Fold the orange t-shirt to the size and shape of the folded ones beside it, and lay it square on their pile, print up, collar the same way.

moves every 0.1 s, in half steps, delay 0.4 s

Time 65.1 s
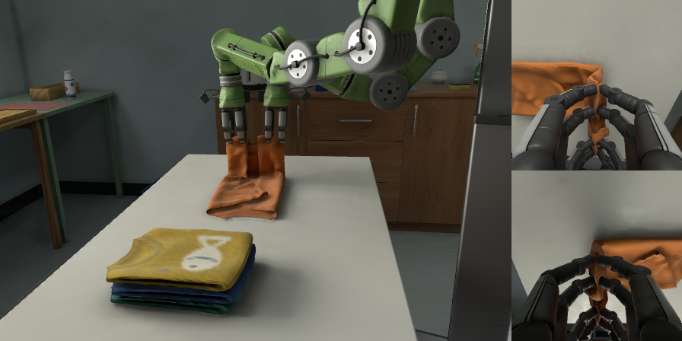C517 R506575548496600499486498401001t519490644i518507643m482507643r482490643e580542542 L479575551505600498513501599000t519510645i518494643m482493643r482508644e524519490

R502500507500500500500 B486544501
B489532500
B494516500
hold
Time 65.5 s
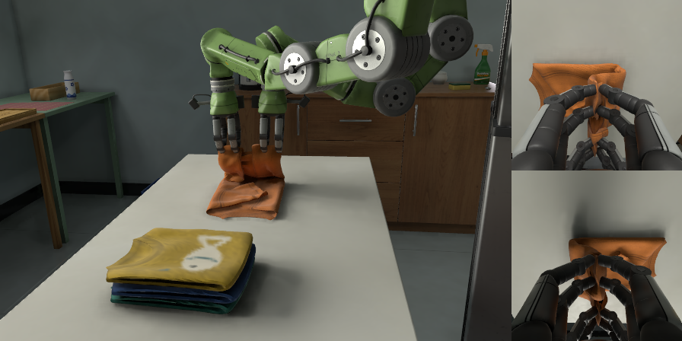C517 R503574525496600500487500401001t519490644i518507643m482507643r482490643e576542518 L475575528505600499513500599000t519510645i518494643m482493643r482508644e521519467

hold
hold
hold
hold
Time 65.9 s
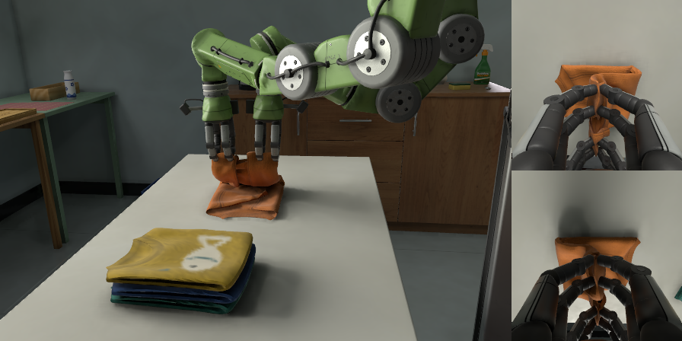C517 R500574507496600501487500401001t519490644i518507643m482507643r482490643e573542504 L472575510505600500513500599000t519510645i518494643m482493643r482508644e518519452

hold
hold
hold
hold
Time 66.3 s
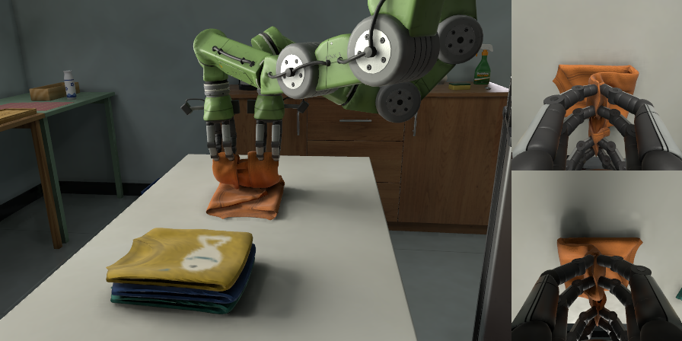C517 R500575509496600500487499401001t519490644i518507643m482507643r482490643e573542504 L473575512505600499513501599000t519510645i518494643m482493643r482508644e518519453

hold
hold
hold
hold
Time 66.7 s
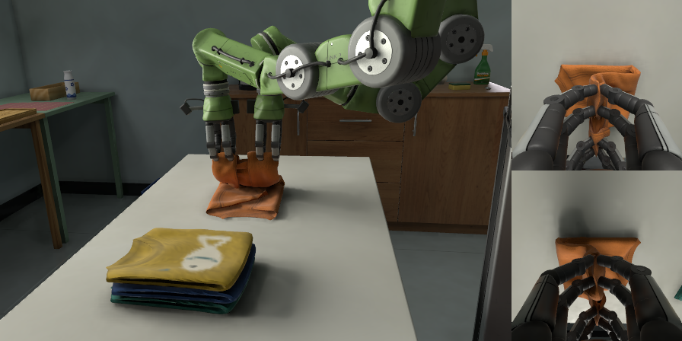C517 R500574507496600500487500401001t519490644i518507643m482507643r482490643e573542504 L473575511505600499513500599000t519510645i518494643m482493643r482508644e518519452

hold
hold
hold
hold
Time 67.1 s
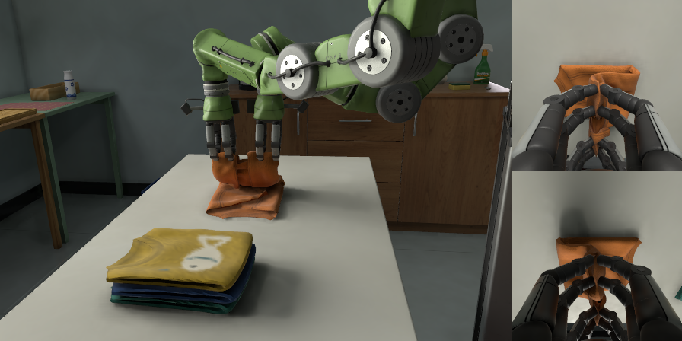C517 R500574508496600500487500401001t519490644i518507643m482507643r482490643e573542504 L473575511505600499513500599000t519510645i518494643m482493643r482508644e518519452

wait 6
R502502494 L502502494
R501508490 L501508492
R500512487 L500512487
R500514487 L500514487
R499516485e501506496 L499516485
